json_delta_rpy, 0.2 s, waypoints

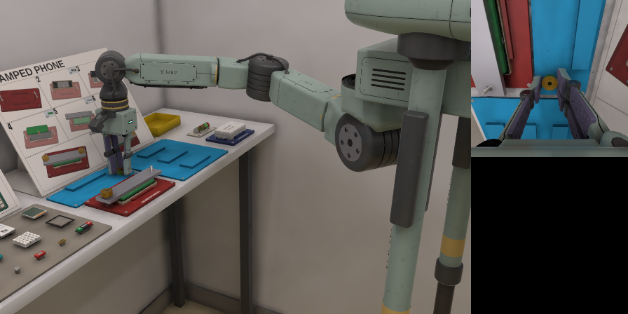R 826 113 847, 0 0 -100, 98 19 0, 24. Base. Camera -131 837 1332, 59 -72 -37, -78 -63 -2

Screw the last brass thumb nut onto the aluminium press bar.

{"arm": {"position": {"x": 0.0, "y": 0.0, "z": 10.0}, "rotation": {"roll": 0.0, "pitch": 0.0, "yaw": 4.0}, "grip": 0.17}, "base": {"forward": -0.1, "left": 0.0, "turn_left": 0.0}}
